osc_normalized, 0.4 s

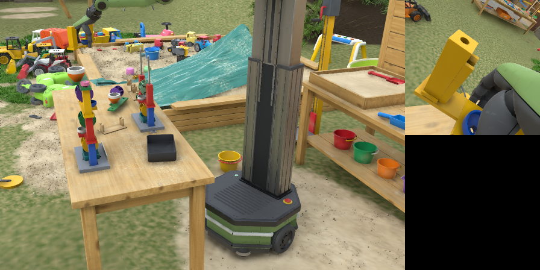R 607 -567 327, 1 2 -100, 48 -87 -1, 51, tips 15 12 125, 21 77 125, 4 77 125, -13 77 121. Base. Camera 1552 1247 776, -62 -66 -42, -73 68 1

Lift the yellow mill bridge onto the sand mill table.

[0.003, 0.003, -0.246, 0.000, 0.000, 0.000, 0.25, 0.006, -0.001, -0.005, 0.000, 0.000, 0.000, 0.000, 0.000, 0.000, 0.000, 0.000, 0.000, 0.000, 0.000, 0.000]
